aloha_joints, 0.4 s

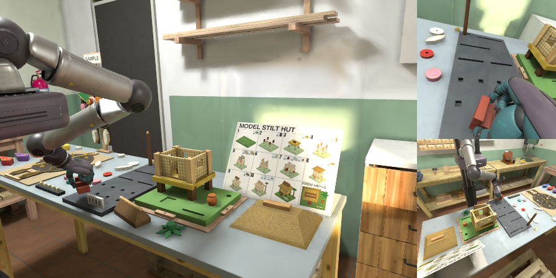R joints 10 113 49 113 15 -91 -20, 353 249 58, 15 31 -94, 90 -43 0, 22, tips 15 21 124, 16 72 126, 6 44 69, -10 40 61, -20 39 55. Torso joints 967. Base. Camera -244 -718 455, 82 53 -23, 54 -84 -4
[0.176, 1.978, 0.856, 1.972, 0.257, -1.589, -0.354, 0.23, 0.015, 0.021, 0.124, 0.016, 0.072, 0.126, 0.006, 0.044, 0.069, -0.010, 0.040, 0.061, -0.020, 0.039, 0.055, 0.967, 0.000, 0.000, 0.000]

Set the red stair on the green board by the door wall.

[0.409, 1.937, 0.878, 2.076, 0.341, -1.713, -0.256, 0.08, 0.016, 0.035, 0.121, 0.017, 0.057, 0.122, 0.006, 0.044, 0.064, -0.009, 0.041, 0.058, -0.021, 0.040, 0.053, 0.967, 0.000, 0.000, 0.000]
